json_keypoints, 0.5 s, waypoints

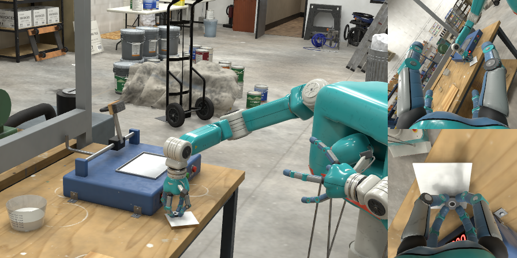R 469 -381 24, 0 0 -100, 63 -78 0, 22, tips 0 -17 122, 17 0 122, 0 18 122, -18 0 122. L 327 101 337, 21 -97 -7, -97 -20 -11, 126, tips 0 73 123, 73 0 123, 0 -73 123, -73 0 123. Camera 1081 1111 813, -39 -87 -30, -92 39 5
{"right": {"points": [469.1, -380.4, 143.7, 455.7, -364.6, 23.6, 481.8, -397.1, 23.7], "thumb": [0.0, -17.3, 122.1], "index": [17.1, 0.0, 122.0], "middle": [0.0, 17.7, 122.5], "ring": [-18.1, 0.0, 122.4]}, "left": {"points": [301.6, 218.2, 345.6, 256.0, 86.4, 329.1, 398.1, 116.2, 345.2], "thumb": [0.0, 72.7, 123.1], "index": [72.8, 0.0, 123.1], "middle": [0.0, -72.8, 123.1], "ring": [-72.8, 0.0, 123.1]}}

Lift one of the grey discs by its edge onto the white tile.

{"right": {"points": [470.9, -366.5, 155.9, 462.0, -356.7, 35.9, 478.9, -377.8, 36.0], "thumb": [0.0, -12.0, 119.4], "index": [10.2, 0.0, 119.1], "middle": [0.0, 9.1, 118.5], "ring": [-10.0, 0.0, 119.4]}, "left": {"points": [301.6, 218.3, 345.6, 256.0, 86.4, 329.1, 398.2, 116.2, 345.3]}}
